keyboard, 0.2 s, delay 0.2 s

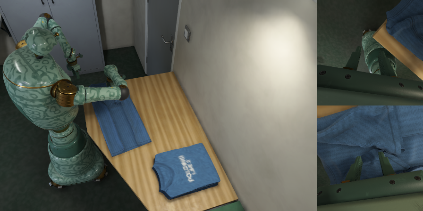R -271 1320 1221, 0 100 1, 44 1 -90, 40. L -554 1255 1305, 0 100 -1, 71 -1 -70, 40. Base. Camera 1381, 4 77 64, 100 -5 0

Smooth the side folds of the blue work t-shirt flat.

R> r1 s3
